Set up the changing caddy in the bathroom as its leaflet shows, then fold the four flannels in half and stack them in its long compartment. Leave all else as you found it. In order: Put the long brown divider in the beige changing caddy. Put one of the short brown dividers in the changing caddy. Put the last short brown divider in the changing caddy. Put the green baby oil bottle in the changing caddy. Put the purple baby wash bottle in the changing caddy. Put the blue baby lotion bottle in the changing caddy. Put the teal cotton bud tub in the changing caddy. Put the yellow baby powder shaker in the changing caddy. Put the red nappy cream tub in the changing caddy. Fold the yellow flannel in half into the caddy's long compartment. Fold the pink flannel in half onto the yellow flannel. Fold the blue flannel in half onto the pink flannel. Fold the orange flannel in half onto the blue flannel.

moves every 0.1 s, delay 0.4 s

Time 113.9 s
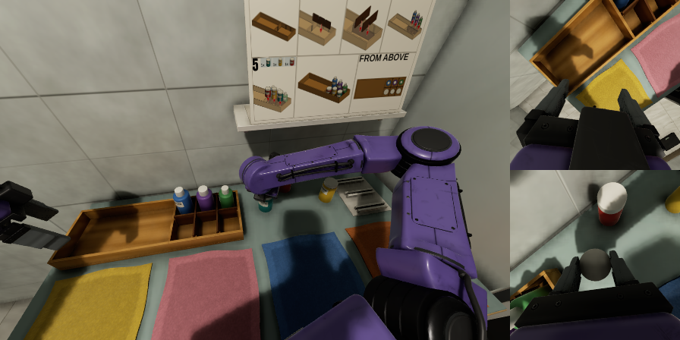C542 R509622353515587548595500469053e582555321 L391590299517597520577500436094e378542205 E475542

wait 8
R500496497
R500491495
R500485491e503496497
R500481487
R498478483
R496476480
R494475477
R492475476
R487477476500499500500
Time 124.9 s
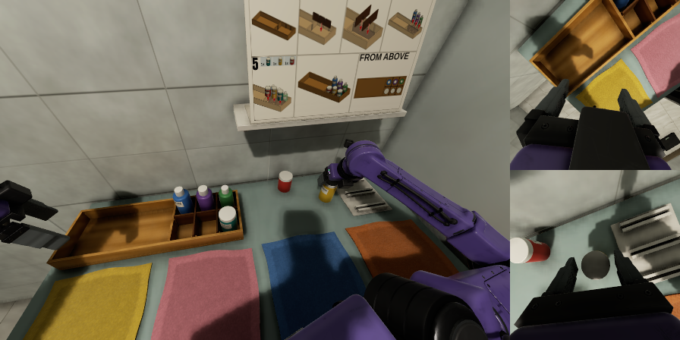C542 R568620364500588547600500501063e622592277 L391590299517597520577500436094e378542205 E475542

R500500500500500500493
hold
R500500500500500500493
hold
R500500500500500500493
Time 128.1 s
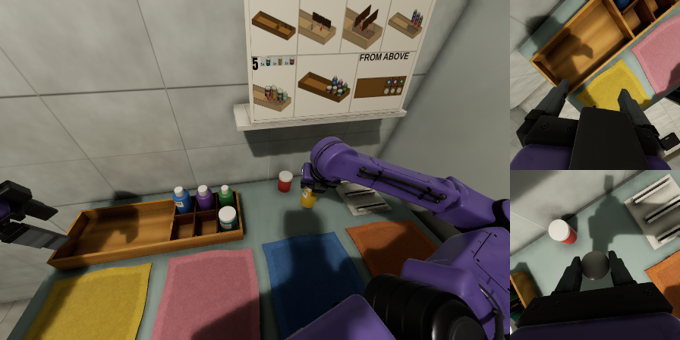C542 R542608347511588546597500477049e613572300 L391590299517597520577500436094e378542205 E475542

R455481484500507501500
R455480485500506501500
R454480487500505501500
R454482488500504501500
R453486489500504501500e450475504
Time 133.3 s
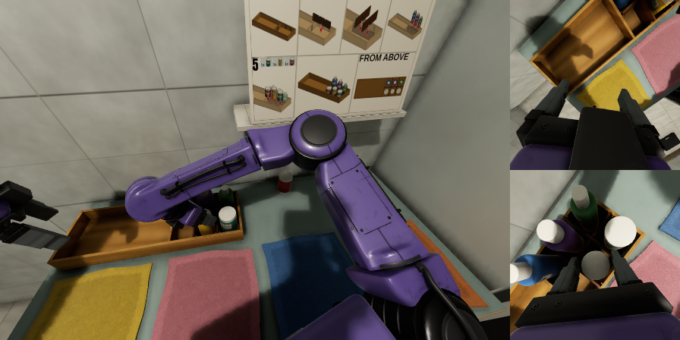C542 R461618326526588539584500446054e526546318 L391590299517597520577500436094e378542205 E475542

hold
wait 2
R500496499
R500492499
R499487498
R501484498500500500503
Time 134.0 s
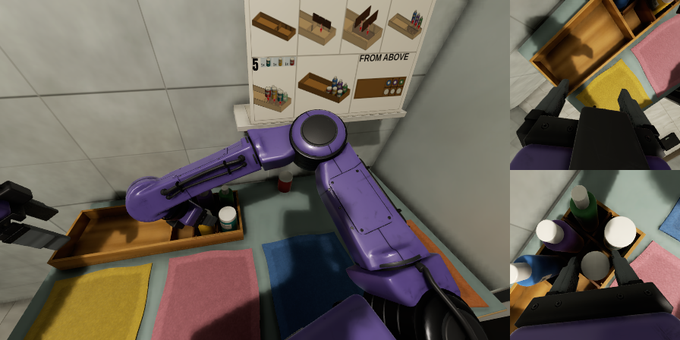C542 R461618326526588539584500446060e527546319 L391590299517597520577500436094e378542205 E475542

R508483500500498500500
R517484502500496500503e522493504
R528489505501494500500e532496508
R535493507501492500504e539498510
R541497509501491499500e546500510
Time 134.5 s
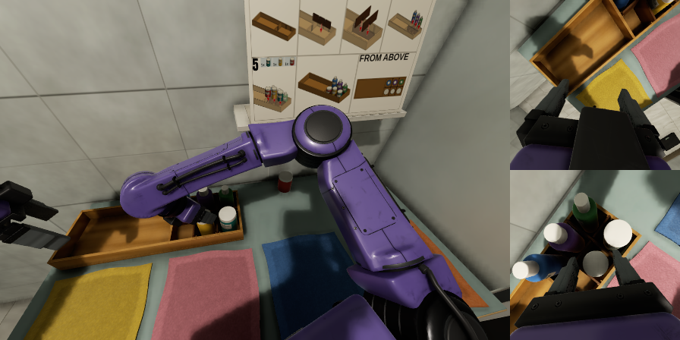C542 R462613326525588540584500446063e528542317 L391590299517597520577500436094e378542205 E475542

R544498509501490499504e550504509
R547499510501490499500e555507507
R549499511501489499504e559511505
R550500513501489499500e563517502
R549502515501488499500
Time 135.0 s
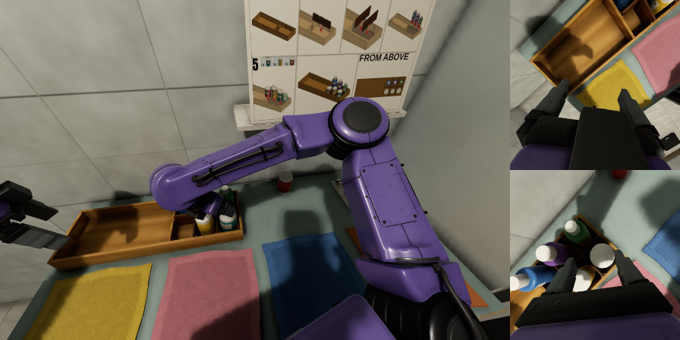C542 R478609329520588544591501458074e547542322 L391590299517597520577500436094e378542205 E475542

R548504519501487499500
R546505522500485499500
R544507526500484499500
R543508529500483499500
R541509530501483499500
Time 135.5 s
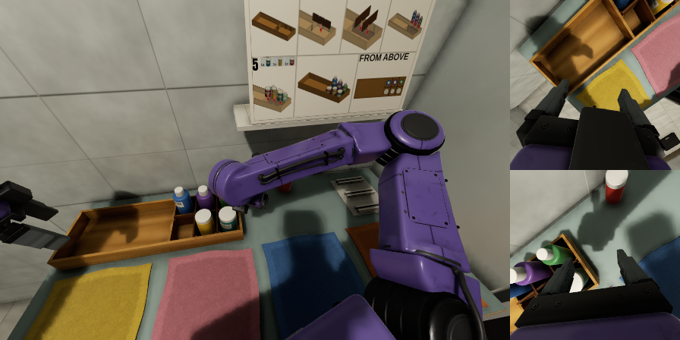C542 R500609336511587548597501476078e577550322 L391590299517597520577500436094e378542205 E475542

R539509531501484500500
R536509531501485500500
R532509533500487499500
R523509536500490499500
R513509538500493500500
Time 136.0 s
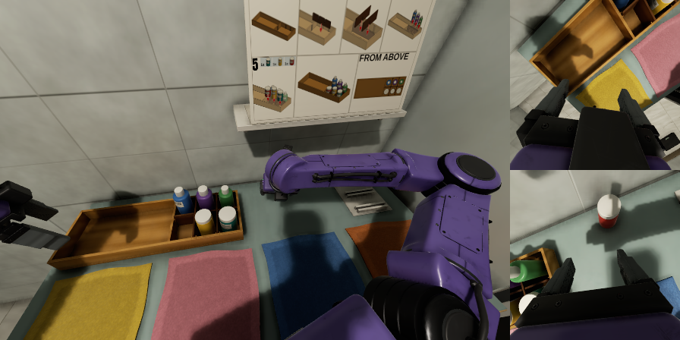C542 R520613349498587550600500503078e604568309 L391590299517597520577500436094e378542205 E475542

R505509537
R501509535
R499509531
R499510527
R498513520
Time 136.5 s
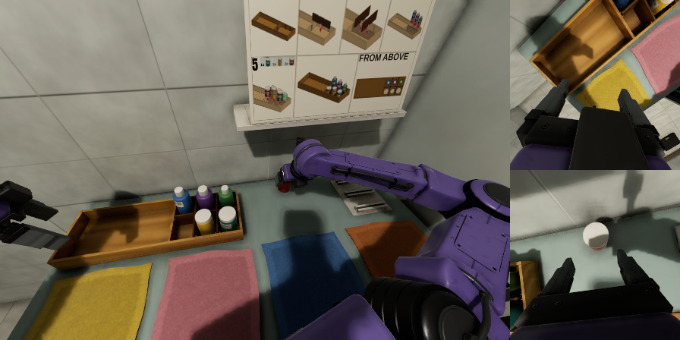C542 R530618366491587549598500518078e611573303 L391590299517597520577500436094e378542205 E475542

R498514514e493503508
R498512508
R499509505
R499504503
R499502501
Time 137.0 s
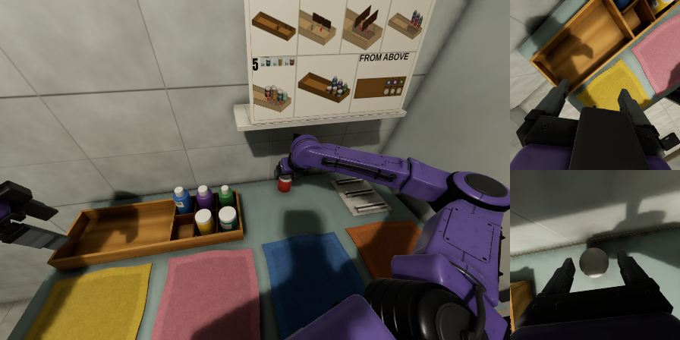C542 R529623377491587549598500518078e607572308 L391590299517597520577500436094e378542205 E475542

hold
hold
R500499498500500500495
R500497497
R499497496500500500493
R499497496
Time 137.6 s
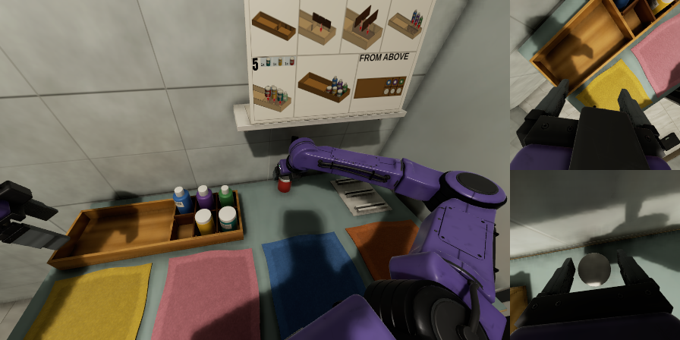C542 R529626379491587549598500518078e606573308 L391590299517597520577500436094e378542205 E475542

hold
R500499499
hold
hold
R500500500500500500493
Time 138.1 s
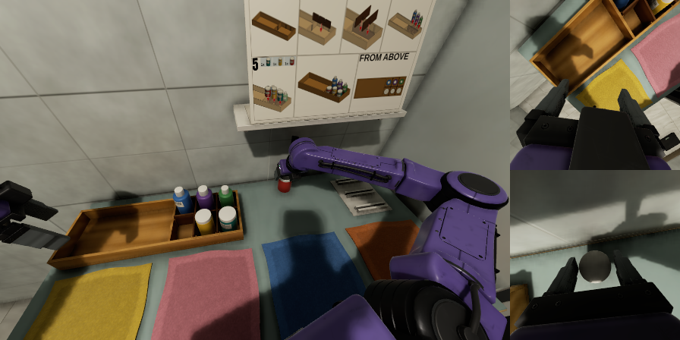C542 R529625378491587549598500518066e606573308 L391590299517597520577500436094e378542205 E475542

hold
R500500500500500500495
hold
R500500500500500500493
hold
hold
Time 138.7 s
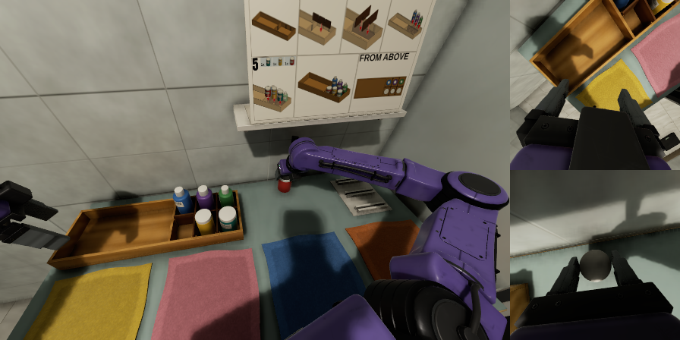C542 R529624377491587549598500518055e606573308 L391590299517597520577500436094e378542205 E475542

hold
R500500500500500500493
R500500500500500500504
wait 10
R501497496
R502495491
R503491484
R503488477500501500500
R500485471500505500500
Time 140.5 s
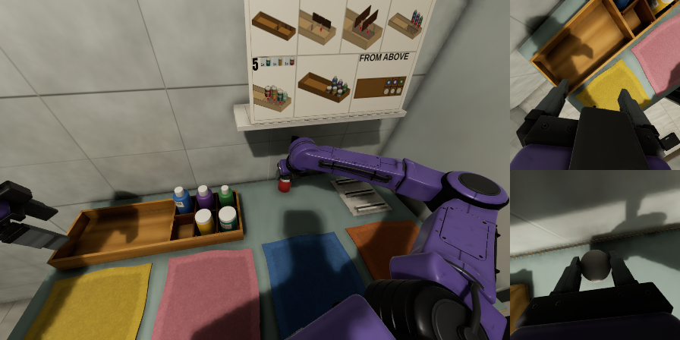C542 R529624377491587549598500518052e606573308 L391590299517597520577500436094e378542205 E475542

R497485466500510500500
R494485461500514499500
R491486457500517499500
R488485455500519499500
R485483456500520500500
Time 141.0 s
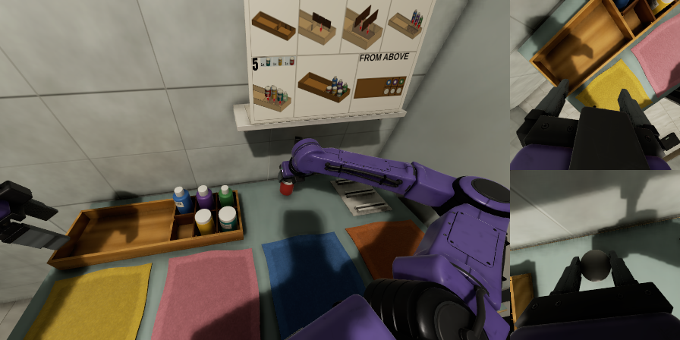C542 R530620368492587549599501514052e609573304 L391590299517597520577500436094e378542205 E475542

R479479460500518500500
R472476465499515500500e463466525
R466473472499512500500e455462524
R462472477500511500500e451459520
R459473480500509500500e449458514
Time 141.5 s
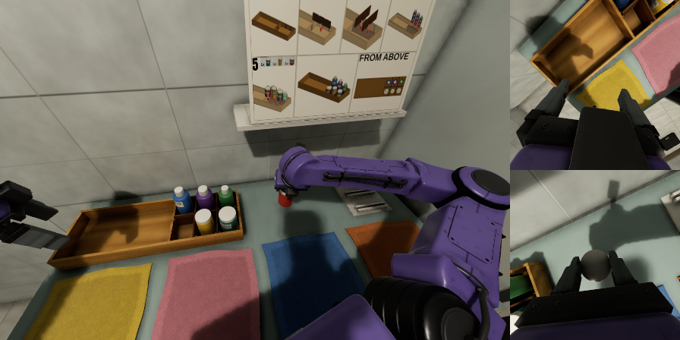C542 R525612348507586550599500486052e603566310 L391590299517597520577500436094e378542205 E475542

R457474481500508500500e447459508
R455479484500506500500e446464505
R452484486500505500500e445470502
R450490488500504500500e444477501
R449494489500504501500e444484499
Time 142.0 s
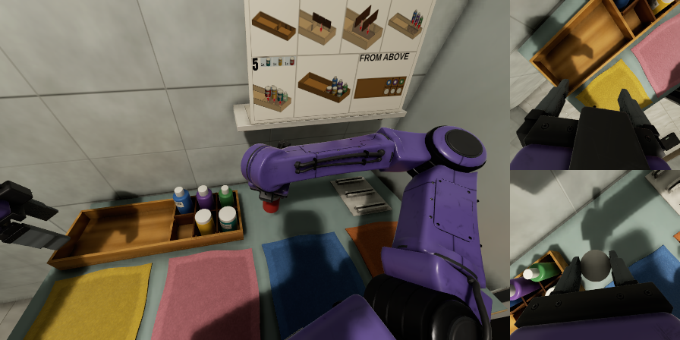C542 R508600336516587547595500468052e581547319 L391590299517597520577500436094e378542205 E475542

R448496491500503501500e445489497
R448498492500503501500e445493495
R448499492e446497493
R448500492500502501500e448500491
R450500493500502501500e450503489
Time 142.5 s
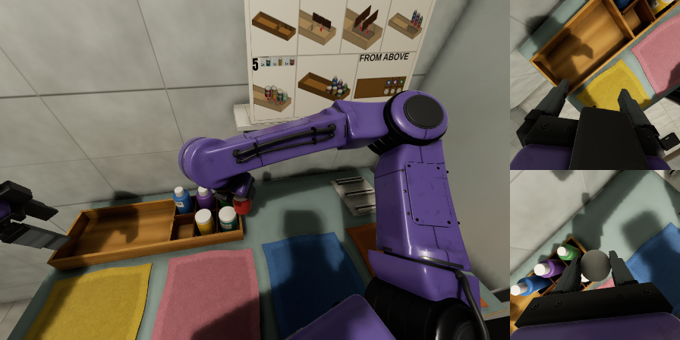C542 R486594330520587546592499460052e554536318 L391590299517597520577500436094e378542205 E475542

R452500493500502501500e452505487
R454501494501502501500e455508486
R457504494
R462508495500501500500
R469513497500501500500
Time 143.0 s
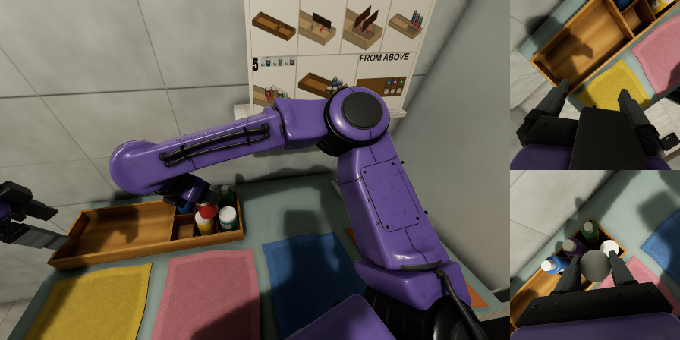C542 R462594326522587544590499456052e530536314 L391590299517597520577500436094e378542205 E475542

R482519499
R493523500
R501521501e499512507
R502516501
R501509501
